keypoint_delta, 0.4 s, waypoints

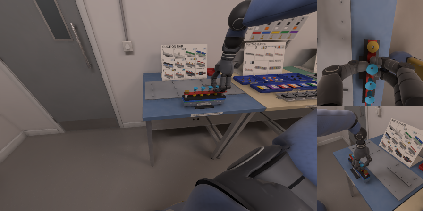R 350 335 568, 1 100 -3, 10 -3 -99, 0, tips 0 -14 158, 15 8 160, -15 9 160. Base. Camera 428, 0 63 78, 100 0 0

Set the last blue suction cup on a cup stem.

R501499500495501530501500471t500485501i500517500m500516500 B500500500
